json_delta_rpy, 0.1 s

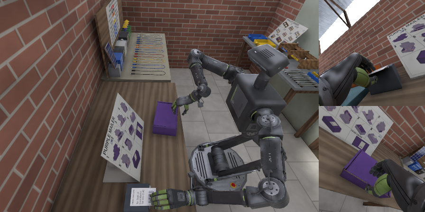R 441 -12 126, 9 0 -100, 99 -12 9, 39, tips 15 20 124, 21 74 125, 4 74 125, -12 75 122, -27 76 109. L 595 482 75, 90 1 -43, -42 -19 -89, 17, tips 15 -31 124, 21 -62 126, 4 -62 126, -12 -63 122, -27 -65 109. Base. Camera 610 758 905, -4 -73 -68, -100 1 4

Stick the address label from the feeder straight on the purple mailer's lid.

{"right": {"grip": 0.40}, "left": {"grip": 0.08, "thumb": {"thumb_x": 0.0, "thumb_y": -2.4, "thumb_z": 0.0}, "index": {"index_x": 0.0, "index_y": 3.1, "index_z": 0.0}, "middle": {"middle_x": 0.0, "middle_y": 2.6, "middle_z": 0.0}, "ring": {"ring_x": 0.0, "ring_y": 3.2, "ring_z": 0.0}, "little": {"little_x": 0.0, "little_y": 2.6, "little_z": 0.0}}}
